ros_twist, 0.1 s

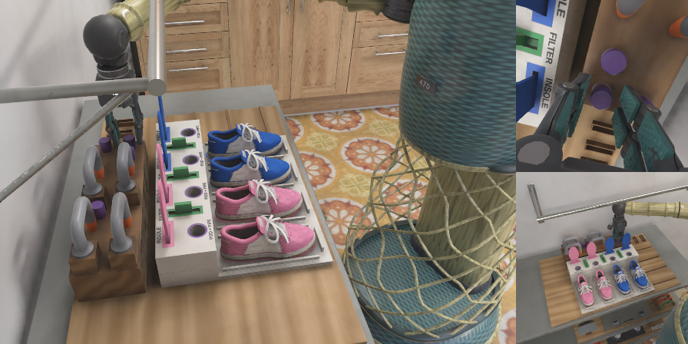R 815 -286 118, 0 1 -100, 95 -31 0, 40. Base. Camera 971 645 721, -37 -69 -63, -88 47 0

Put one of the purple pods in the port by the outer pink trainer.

twist: {linear: {x: 0.000, y: 0.000, z: 0.000}, angular: {x: 0.00, y: 0.00, z: 0.00}}
gripper: {position: 0.019}
cmd_vel: {linear: {x: 0.000, y: 0.000}, angular: {z: 0.00}}
